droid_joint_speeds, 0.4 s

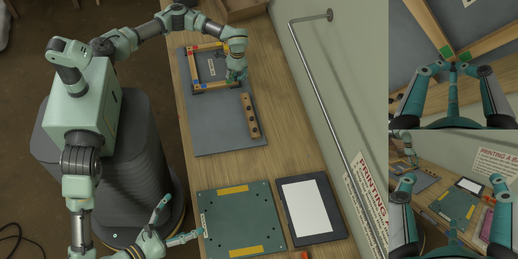R joints -8 47 58 128 -100 96 -118, 357 -382 285, 73 64 -25, 53 -76 -38, 142, tips 0 -82 147, 71 41 147, -71 41 147. L joints 74 48 -73 85 -139 114 98, 544 333 54, 0 0 -100, -18 98 0, 11, tips 0 13 146, 11 -7 146, -11 -7 146. Torso joints 352. Base. Camera 465 -700 1347, -6 51 -86, 100 2 -6

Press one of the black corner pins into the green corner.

[0.00, 0.00, -0.01, 0.00, 0.00, 0.00, 0.00, 0.00, 0.000, 0.000, 0.000, 0.000, 0.000, 0.000, 0.000, 0.000, 0.000, -0.08, -0.01, 0.03, -0.03, 0.00, -0.09, 0.02, 0.87, 0.000, 0.000, 0.000, 0.000, 0.000, 0.000, 0.000, 0.000, 0.000, 0.000, 0.000, 0.000, 0.000]
